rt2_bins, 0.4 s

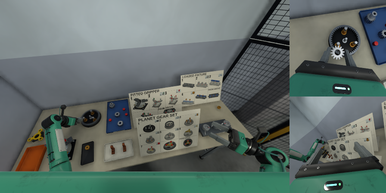R 364 -341 330, 61 79 -10, 69 -58 -43, 110. L 552 518 97, 56 -11 -82, -21 -98 -1, 46. Base. Camera 131 1 833, 67 0 -75, 0 -100 0

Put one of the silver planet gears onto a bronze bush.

0 128 128 128 128 128 128 0 155 122 122 128 128 128 171 128 128 128
